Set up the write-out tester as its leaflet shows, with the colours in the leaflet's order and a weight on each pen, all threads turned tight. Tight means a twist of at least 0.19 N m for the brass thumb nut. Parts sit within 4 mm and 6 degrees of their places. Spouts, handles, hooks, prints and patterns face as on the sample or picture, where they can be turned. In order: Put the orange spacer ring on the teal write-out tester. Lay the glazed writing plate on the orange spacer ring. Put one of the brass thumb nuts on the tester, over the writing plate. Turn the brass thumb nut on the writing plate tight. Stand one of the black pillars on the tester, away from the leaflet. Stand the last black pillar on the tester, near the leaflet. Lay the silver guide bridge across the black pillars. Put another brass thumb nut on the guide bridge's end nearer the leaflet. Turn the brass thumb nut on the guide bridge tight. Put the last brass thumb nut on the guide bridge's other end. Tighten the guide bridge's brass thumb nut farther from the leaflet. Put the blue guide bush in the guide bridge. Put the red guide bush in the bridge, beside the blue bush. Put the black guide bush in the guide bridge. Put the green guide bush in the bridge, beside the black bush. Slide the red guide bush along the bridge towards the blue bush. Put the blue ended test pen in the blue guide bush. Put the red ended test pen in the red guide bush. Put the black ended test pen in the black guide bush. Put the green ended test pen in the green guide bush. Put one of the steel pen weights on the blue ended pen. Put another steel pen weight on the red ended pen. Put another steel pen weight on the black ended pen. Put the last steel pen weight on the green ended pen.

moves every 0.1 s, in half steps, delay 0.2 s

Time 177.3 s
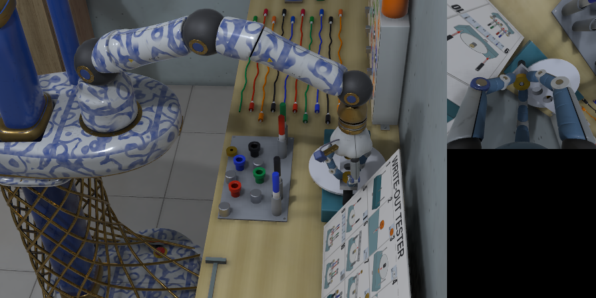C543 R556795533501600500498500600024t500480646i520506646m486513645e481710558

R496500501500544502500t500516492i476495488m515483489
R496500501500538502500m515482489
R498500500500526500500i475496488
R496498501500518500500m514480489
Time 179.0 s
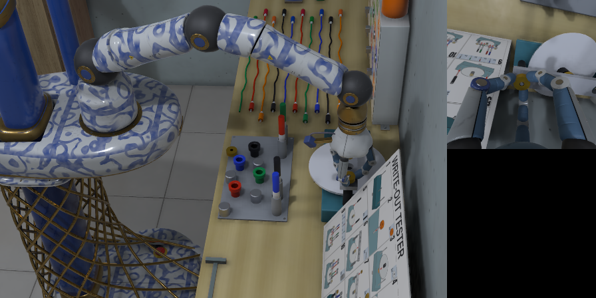C543 R556795533501600500552500586023t500481646i519507646m486513646e482710560

R498498500500522500500t501516492i473502488
R498498500500506500500t502516492m511474487
R500500502500468500500t502516492i473503488
R500500500500438500500t502516492
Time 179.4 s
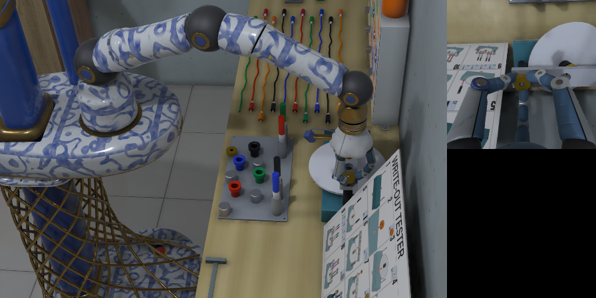C543 R556795533500600500562500579023t500481646i519507645m485513646e482710561

R500498500500452500500t502516492
R500498500500482500500t502516492
Rt502516492i478498489m517478486
Rt502516492i479497490m517479487
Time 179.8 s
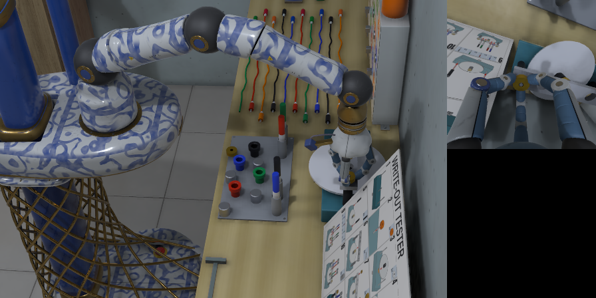C543 R555795533500600500534500594023t500481646i514512645m481509646e482710559

Rt501512494i484497493m516488491
Rt500504498i494499498m505494497
Rt500499500i500501500m499500500
Rt500499500i500501500m498499500
Rt500499500i500502499m498500500
Rt500498500i501502499m498500500
Rt500495500i504503500m496502500
Rt500495500i506503500m497503500
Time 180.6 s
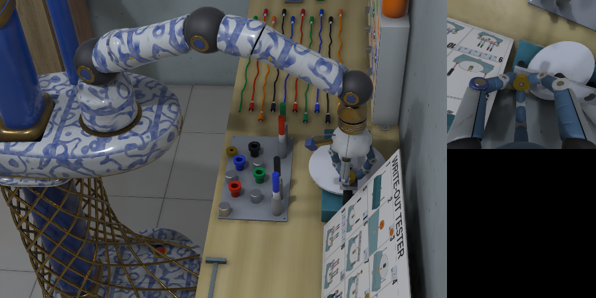C543 R555795533500600500535500594029t500478646i517513646m479510646e482710559

R500500500i505501501
hold
Rt500499500m500501500
Ri501499500m500501500
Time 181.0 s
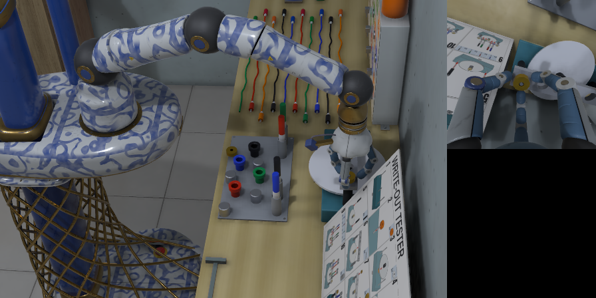C543 R556795533500600500535500594039t500473646i523514646m476514646e482710559

Rt500499501
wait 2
R500486500
R498474502500498498500t500498500i502501500m498501500
R488470511500490498500
R474472522500484500500
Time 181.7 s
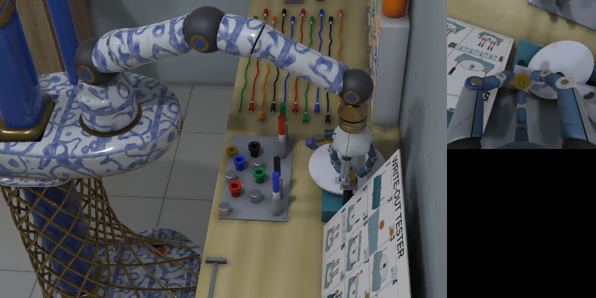C543 R556792533501600500534500594040t500472647i524514646m476514646e481709560

R455478538500476502500
R436488554500470502500
R427498562500466500500
R426504565500464500500
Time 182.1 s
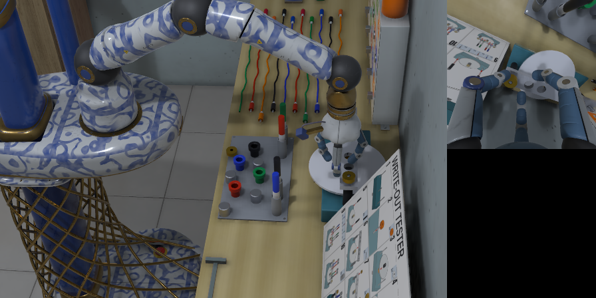C543 R547788541501600500518500598043t500470647i525515646m474515646e473696563

R426508565500464502500
R426510565500464502500
R426510565502464502500
R426512565502464502500
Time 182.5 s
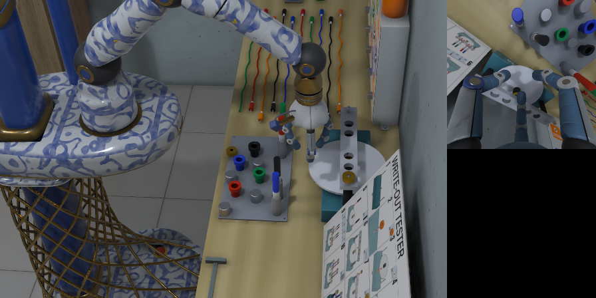C543 R531790555502600499491501600044t500470647i526515646m474515646e463683568

R428512564500466502500
R428512564500466502500
R428514564500464502500
R427518562500464502500
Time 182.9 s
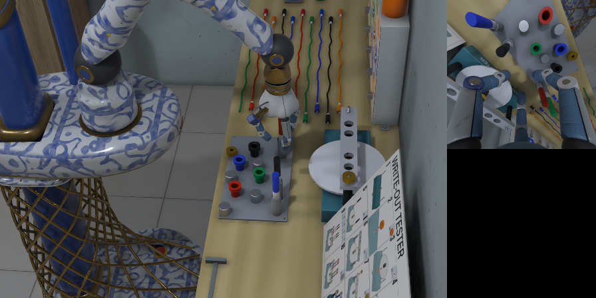C543 R515793569502600499466501594044t500470647i526515646m474515646e453676573

R429524562500466502500
R431530560500466502500
R434542557500464502500
R439552552502464502500
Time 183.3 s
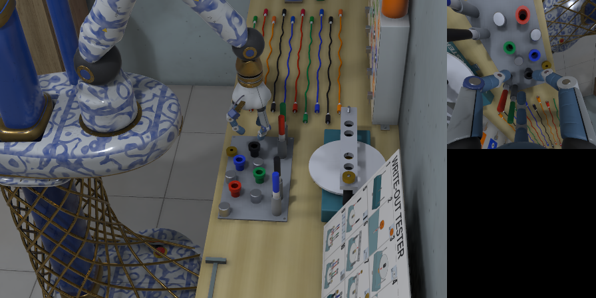C543 R499798582501600499442501582044t500470647i526515646m474515646e448672578

R452562543502468500500
R465566530500470500500
R479562517500476502500
R491554508500482500500
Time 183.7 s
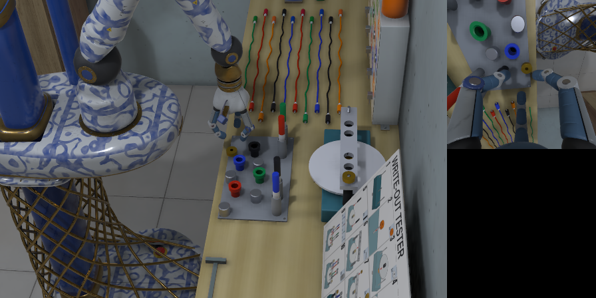C543 R489811591501600500424501565044t500470647i526515646m474515646e455675581

R496536501500490500500
R500520500
R500510500
R502506500
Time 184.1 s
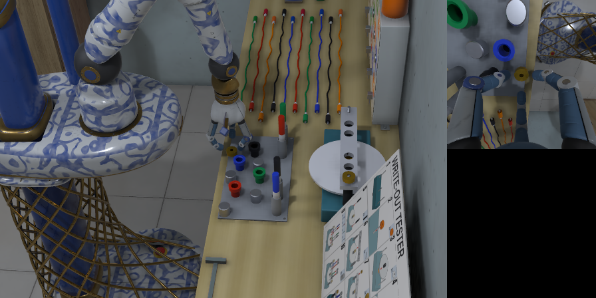C543 R488819592500600500419500558044t500470647i526515646m474515646e463680582

hold
hold
hold
R498502498
R499506496
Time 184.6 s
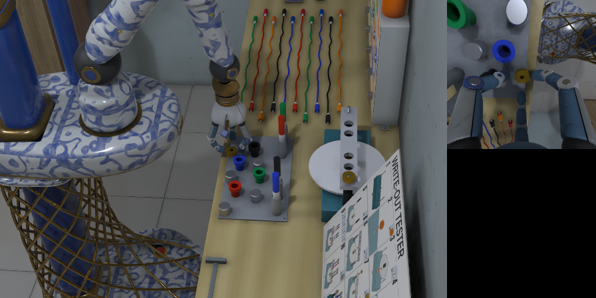C543 R488820592501600500419501558044t500470647i526515646m474515646e463681583

R499508496
R500510498
R500510500
R502510502
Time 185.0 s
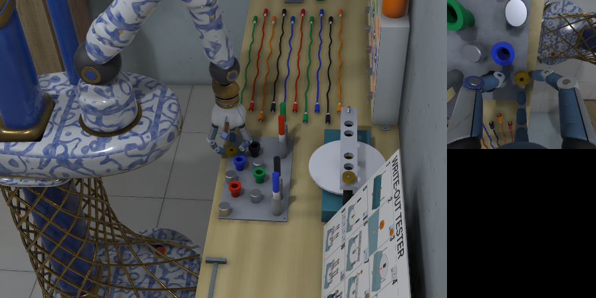C543 R488822591500600500419500558044t500470647i526515646m474515646e465682583

R500508500
R500508498
R500510500
R500510502
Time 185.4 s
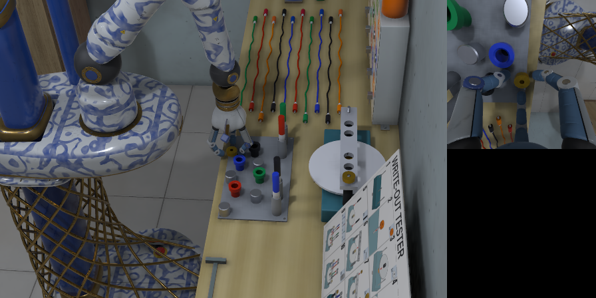C543 R488824591500600500419500558044t500470647i526515646m474515646e467683584

R500506500
hold
hold
R500500500t500504500i498499500m502499500
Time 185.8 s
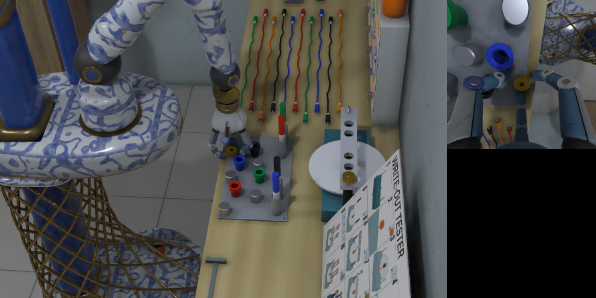C543 R488825591501600500419501558044t500470647i526515646m474515646e468684585

Rt500506500i496498500m504498500
Rt500506500
R500500500t500506500i496498500m504498500
Rt500506500i496498500m504498500
Rt500506500i496498500m504498500
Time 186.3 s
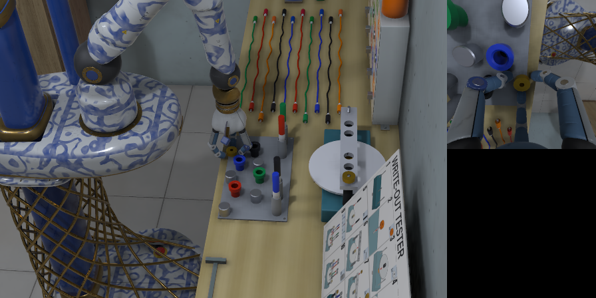C543 R488826591501600500419501558035t500476647i522513646m477513646e468684585

Rt500506500i496498500m504497500
Rt500501500i499499500m501499500
Rt500506496i492495496m508495496
Rt500512494i485491492m515491492
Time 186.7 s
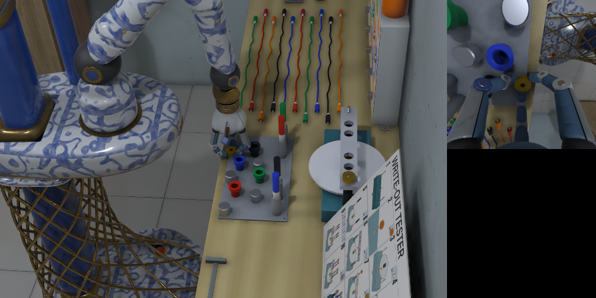C543 R488826591501600500419501558027t500482648i519512647m480512647e468684585

Rt500516492i481489489m519489489
Rt500514493
hold
Ri482490491
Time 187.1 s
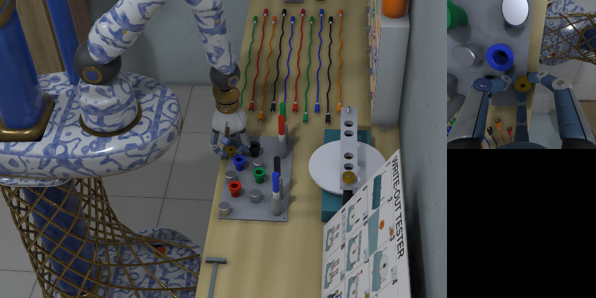C543 R488826591501600500419501558024t500483646i518510646m482511646e468684585

hold
hold
hold
hold
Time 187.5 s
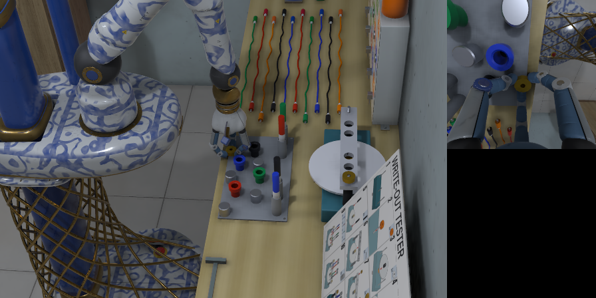C543 R488826591501600500419501558023t500483646i518510646m482511646e468684585

R500486500
R500470500
R504446499500502500500i482491490
R510424500
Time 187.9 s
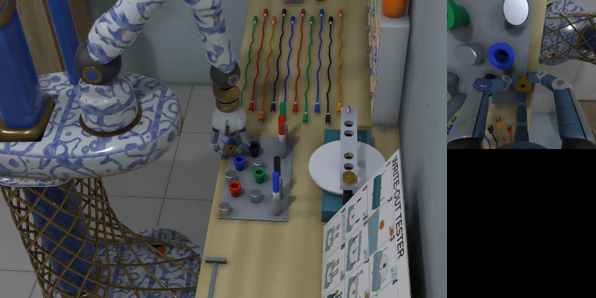C543 R488823591501600500419501558023t500483646i518510646m482511646e466682584

R523410501500502500500i481493490e424454481
R535406501e431462492
R551410501502504500500e448476497
R566420502
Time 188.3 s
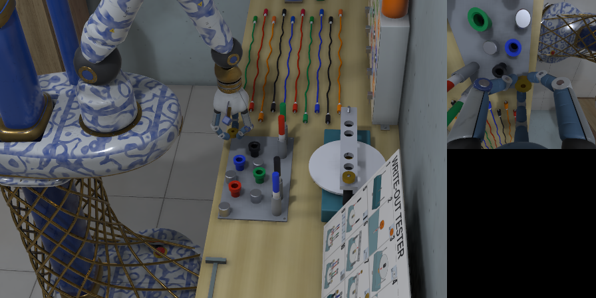C543 R492805592501600499420501560023t500484645i518509645m481511646e451673580

R580432502
R590442501500502500500
R595454503500504500500i481494491m520491490
R598464502
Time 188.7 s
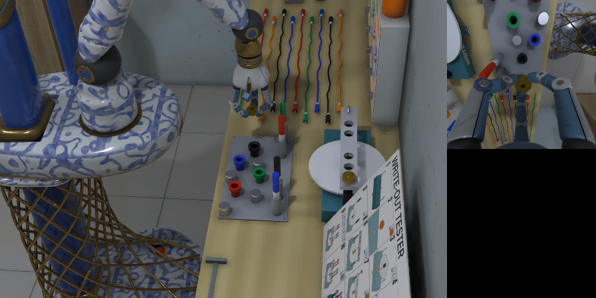C543 R508789592501600500421501561023t500484645i518510645m481510646e449672579

R600472501500502500500
R602478501500504500500
R602480501
R603482503500502498500t500511495
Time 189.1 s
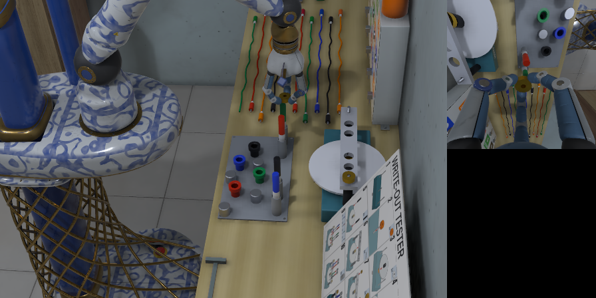C543 R530782593500600500422500563023t500484645i518510645m481511646e461680577

R605488502500502498500
R603496503500504498500
R592510501
R578522502
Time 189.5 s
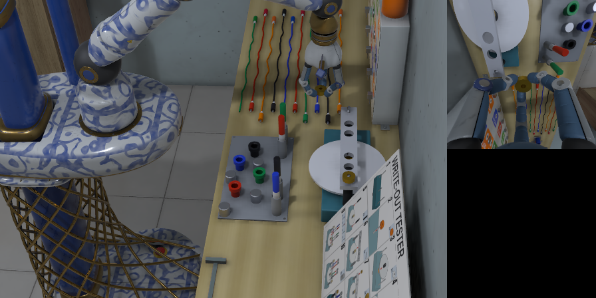C543 R552780593499600500424500565023t500484645i518510645m481511646e476693578

R551536501499502496500i480494491m521491489
R527542501
R510532500
R502520500
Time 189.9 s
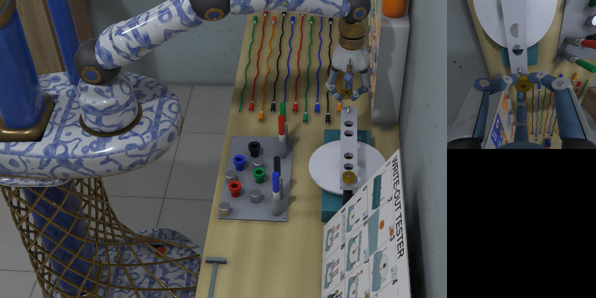C543 R563787593500600500425500566023t500485645i518511646m481511646e485705580

R500512500
hold
R500500500
hold
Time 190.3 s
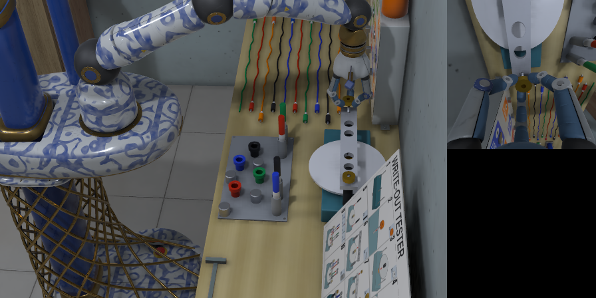C543 R564790593501600499425501566023t500485645i518511646m481511646e486707580

R500500500
R500500500t500510496i480494490m522492489
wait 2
R502500498
R503502495
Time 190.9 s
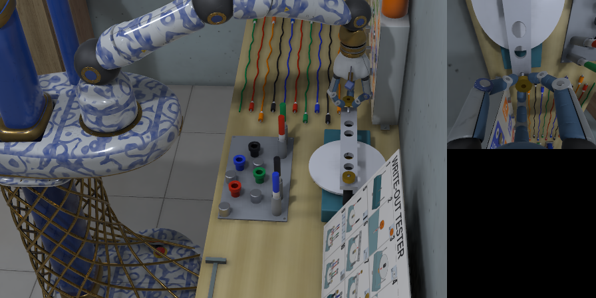C543 R564790594501600499425501566023t500485646i518511646m481512646e486706580

R503506495
R502508498
R500508500
R500510500
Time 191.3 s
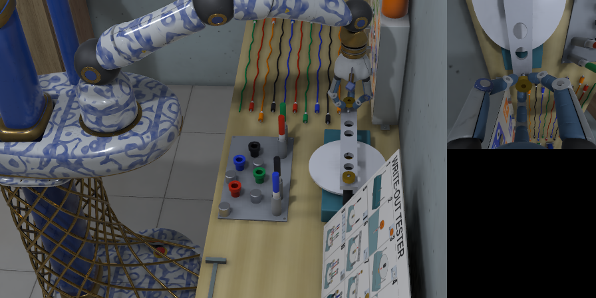C543 R564791593501600500425501566023t500485646i518511646m481512646e486708580

R500510500t500509496i479495490
R500510500
R500510500
R500510500
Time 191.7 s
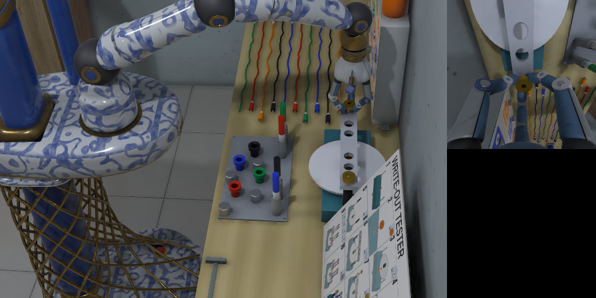C543 R564793593501600500425501566023t500485646i518511646m481512646e487708580

R500508500
hold
hold
R498502500500506500500t500506497i481495491m521492489
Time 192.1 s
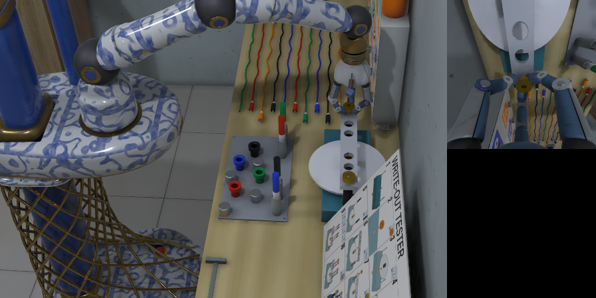C543 R564795593501600500425501566023t500485646i518512646m481512646e487709580

R497500505500518500500i482496492m520492490
R495498505500544500500t500505497m519493490
R495500505500578500500t500505498i483497493m518493491
R497500505500602500500
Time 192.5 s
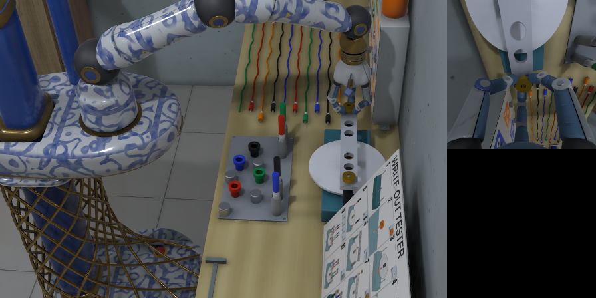C543 R564795593501600500432501573024t500484646i518511646m481512646e487708581

R498498502502610500500t500505498i484498493m517494492
R501500504502610500500
R501500504500610500500
R503498504500610500500
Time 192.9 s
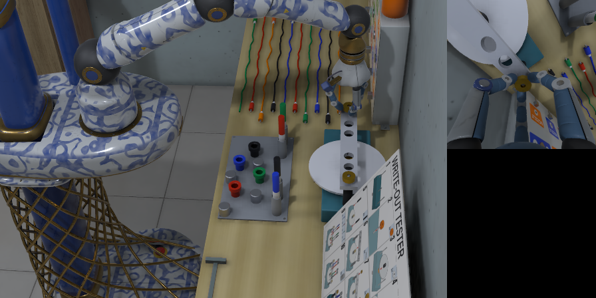C543 R563795593501600500498500600024t500483646i518510646m481511646e486706585

R503498504500610500500
R502498502502610500500
R504498501500610498500
R504498501500612498500
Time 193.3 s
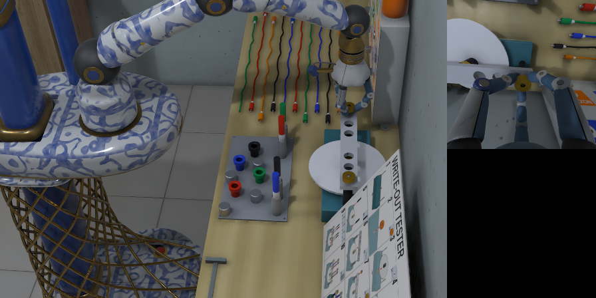C543 R563795593500600500570500571024t500482646i519509646m482511646e486706590

R504498499500612498500
R506498499500610500500
R505498497500610500500
R505498497500610498500
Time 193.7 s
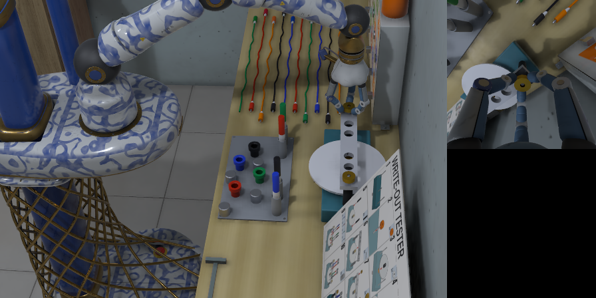C543 R563795594500600500600500498024t500482647i519509646m482511646e486706595

R503498495500612498500
R503498495500586498500t500504498i492499497m509497496
R503498495500540498500t500499500i500499500m501500500
Ri501501500m499501500
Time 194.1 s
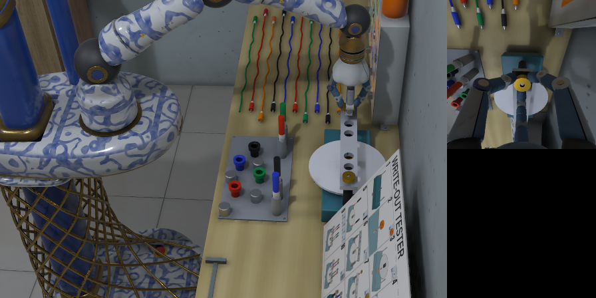C543 R563795594500600501569500428024t500482647i519509646m482510646e486707598

R501498496498498500500t500499500i501503500m499501500
R501500496498472500500t500499500i501503500m498502500
R502500498500428500500t500499499i502502500m497502500
R500500498500398500500t500498499
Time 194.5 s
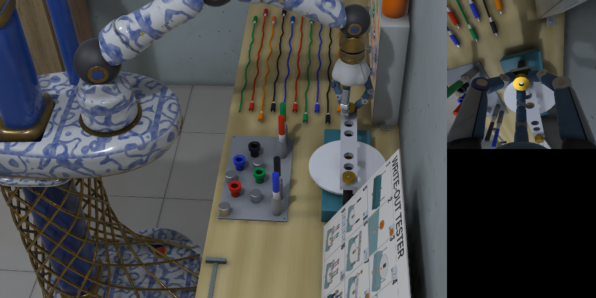C543 R564794594500600500564500424029t500478647i521510646m481511646e486707598

R500500498500388500500t500498499i500501500m500501500
R500500500500388500500m501500500
R500498500500388500500t500497500m501500500
R500498500500388500500t500498500i501501500m499500500
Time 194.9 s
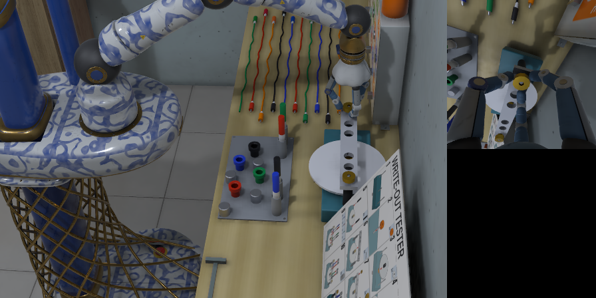C543 R564795593501600500599499486033t500476646i522511646m479513646e486706594

R500498500500388500500
R500500500500388502500i501501501m498501501
R500500500500388502500
R500500500500388500500
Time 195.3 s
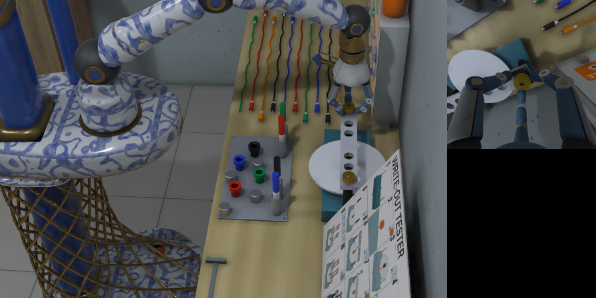C543 R564794593501600500577499564036t500473646i523512646m478513646e486706589

R498500500500388500500
R498500500500388500500
R500500500500388500500
R500500500500386500500
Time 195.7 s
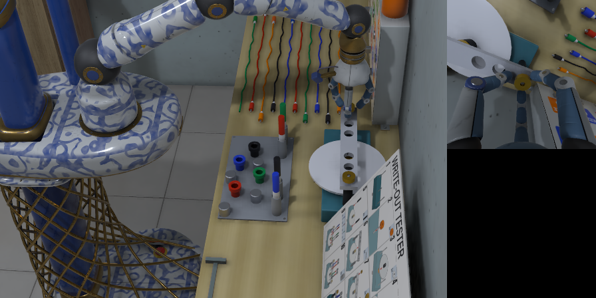C543 R564794594501600500504500600037t500473646i523513647m477513647e486707584

R500500500500388500500
R500500500500414500500t500505500i495498500m505497500
R500500500500458500500
Rt500505500i495497500m505497500
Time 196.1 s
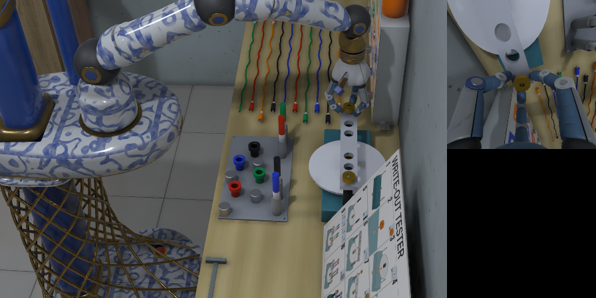C543 R564795593501600500430501572037t500473646i523513647m477513647e487708580

R500500500500502500500t500505500i495497500m501500500
Rt500505500i499500499
Rt500501499i496498498m504498498
Rt500504498i491495496m510494496
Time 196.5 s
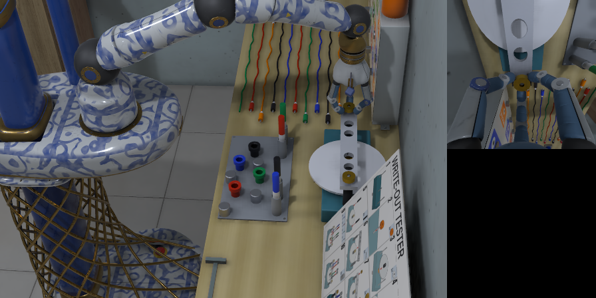C543 R564795594501600500424501565027t500480647i519511648m480512647e487708580

Rt500506496i488493494m513492494
Rt500507497m512493495
R500498500500526500500
R500498500500570500500i488494495
R500498500500602500500t500507497
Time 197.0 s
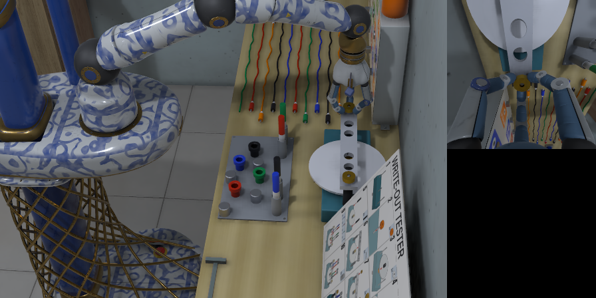C543 R564795594501600500429501570025t500480646i518509646m482510647e487708580

R500498500500612500500t500508497i486495494m512493494
R500498498500612500500t500509496i485494493m513492493
R500498500500612500500t500510496i484494493m514491493
R500498500500614500500
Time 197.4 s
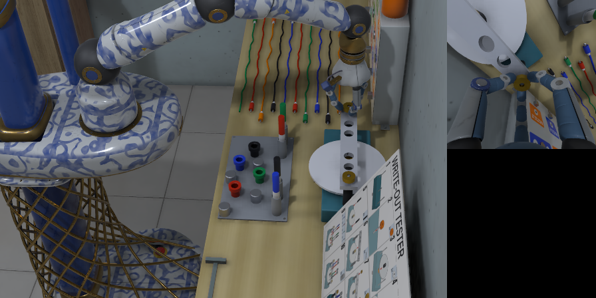C543 R564795594501600500499500600025t500481646i519509647m482511647e487707584

R500498500500614500500
R500498500500612500500i483494492m514492493
R502498500500612500500
R502498498500614500500
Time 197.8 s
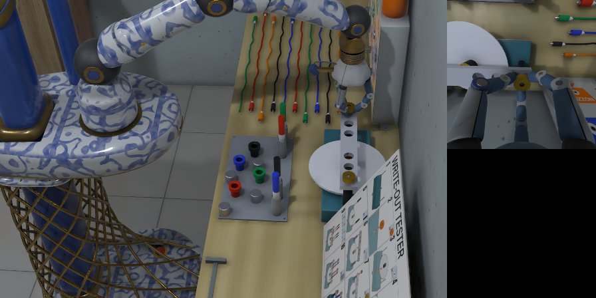C543 R563795594501600500574499568025t500480646i518509647m482510646e486706589

R502498500498614500500
R502498498498614500500
R502498498500612498500
R502498498500612498500
